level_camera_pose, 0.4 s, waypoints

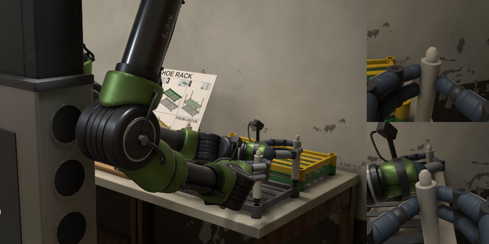R 179 407 1313, 60 10 79, 80 0 -60, 14, tips 0 -16 143, 12 15 146, -12 16 145. L 295 407 1460, 90 4 43, 43 -2 -90, 14, tips 0 16 144, 12 -15 145, -12 -15 145. Base. Camera 541, 0 22 97, 100 -1 0
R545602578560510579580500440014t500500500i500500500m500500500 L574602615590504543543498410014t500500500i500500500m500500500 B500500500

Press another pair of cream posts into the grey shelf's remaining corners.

R545604578560509579580500440000t500528485i500473487m500473486 L574604615590504543543498410000t500472486i500527485m500527486
